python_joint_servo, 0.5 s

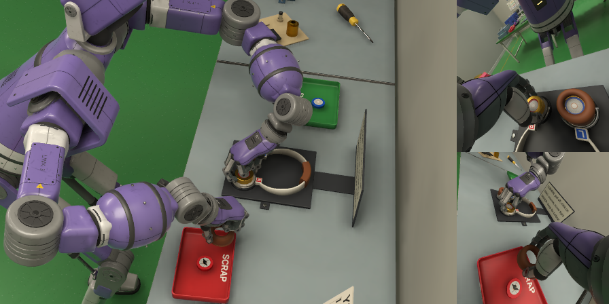R joints -27 99 44 126 87 -40 -2, 429 -244 83, -1 0 -100, 71 70 -1, 48, tips 15 15 124, 24 78 125, 6 78 125, -10 43 56. L joints 114 16 -98 75 123 -81 -97, 447 -22 38, 0 -1 -100, 87 49 0, 38, tips 16 -21 124, 24 -73 125, 6 -74 125, -10 -43 56. Torso joints 370. Base. Camera 556 -1113 1274, -9 68 -73, 99 17 3
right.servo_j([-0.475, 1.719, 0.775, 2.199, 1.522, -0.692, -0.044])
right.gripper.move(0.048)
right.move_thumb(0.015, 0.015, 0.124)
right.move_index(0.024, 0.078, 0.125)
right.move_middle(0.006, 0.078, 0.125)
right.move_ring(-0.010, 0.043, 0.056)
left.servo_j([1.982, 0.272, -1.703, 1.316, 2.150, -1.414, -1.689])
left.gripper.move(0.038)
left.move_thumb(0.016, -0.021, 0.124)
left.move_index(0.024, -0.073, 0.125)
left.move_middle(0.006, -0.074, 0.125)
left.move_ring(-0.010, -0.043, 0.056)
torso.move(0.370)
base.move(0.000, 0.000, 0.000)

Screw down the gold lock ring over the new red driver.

right.gripper.move(0.033)
right.move_thumb(0.019, 0.058, 0.110)
right.move_index(0.021, 0.055, 0.120)
right.move_middle(0.006, 0.056, 0.118)
left.servo_j([1.976, 0.233, -1.707, 1.277, 2.138, -1.468, -1.756])
left.gripper.move(0.023)
left.move_thumb(0.011, -0.062, 0.107)
left.move_index(0.021, -0.053, 0.119)
left.move_middle(0.005, -0.053, 0.117)
